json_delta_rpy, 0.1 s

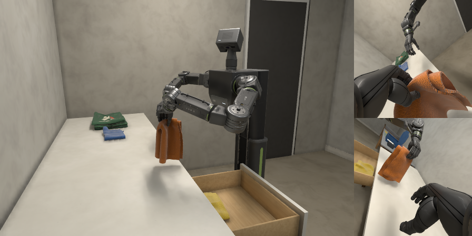R 405 -193 1008, 14 15 -98, 66 72 21, 53, tips 13 7 105, 18 72 105, 3 73 105, -10 73 102, -24 75 92. L 477 90 1040, 0 -17 -98, -2 98 -17, 5, tips 14 -32 103, 17 -51 105, 5 -49 104, -11 -47 103, -23 -46 92. Base. Camera 847 1249 1372, -33 -91 -24, -94 35 -2

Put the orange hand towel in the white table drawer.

{"left": {"grip": 0.00}, "base": {"forward": -21.3, "left": 19.3, "turn_left": 0.5}}
